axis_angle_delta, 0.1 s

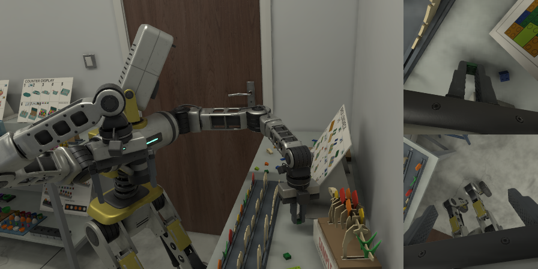R 340 -260 297, 0 0 -100, -41 -91 0, 110. L 548 181 34, 0 0 -100, 68 73 0, 15. Base. Camera 916 -630 651, -63 70 -34, 76 64 -10

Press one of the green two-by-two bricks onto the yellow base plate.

right position: 0.0 0.0 0.0
left position: -1.0 1.6 4.0; rotation: -0.04 -0.02 -1.00 1.0; gripper: 0.0
base: 0.0 0.0 0.0
